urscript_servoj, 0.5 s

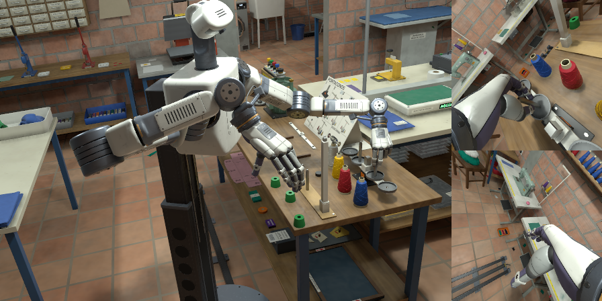R joints 65 110 -39 135 -92 78 -132, 359 -420 475, 0 -1 -100, 96 -29 0, 96, tips 15 -12 123, 21 106 124, 4 106 125, -13 107 122, -28 104 102. L joints 43 35 -25 51 79 -86 -88, 597 351 119, 0 0 -100, -16 99 0, 9, tips 16 -34 125, 24 -58 125, 6 -58 126, -10 -42 56, -22 -42 51. Torso joints 830. Base. Camera 549 -1262 976, -31 84 -44, 95 30 -10
servoj([1.1413, 1.9183, -0.6751, 2.3496, -1.5975, 1.3697, -2.3043]) # right
rq_move(0) # right
set_thumb([0.015, -0.012, 0.123]) # right
set_index([0.021, 0.106, 0.124]) # right
set_middle([0.004, 0.106, 0.125]) # right
set_ring([-0.013, 0.107, 0.122]) # right
set_little([-0.028, 0.104, 0.102]) # right
servoj([0.7571, 0.6144, -0.4372, 0.8911, 1.3827, -1.5062, -1.5346]) # left
rq_move(230) # left
set_thumb([0.016, -0.034, 0.125]) # left
set_index([0.024, -0.058, 0.125]) # left
set_middle([0.006, -0.058, 0.126]) # left
set_ring([-0.010, -0.042, 0.056]) # left
set_little([-0.022, -0.042, 0.051]) # left
set_torso([0.830])
set_base([0.000, 0.000, 0.0000])

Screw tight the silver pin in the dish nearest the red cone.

servoj([1.1399, 1.9170, -0.6777, 2.3473, -1.6000, 1.3677, -2.3054]) # right
servoj([0.3607, 0.6352, -0.2114, 1.4734, 0.8347, -1.0988, -0.2632]) # left
rq_move(210) # left
set_thumb([0.015, -0.031, 0.125]) # left
set_index([0.024, -0.063, 0.126]) # left
set_middle([0.006, -0.064, 0.125]) # left
set_ring([-0.010, -0.040, 0.065]) # left
set_little([-0.021, -0.040, 0.057]) # left
set_base([0.000, 0.000, 0.0002])
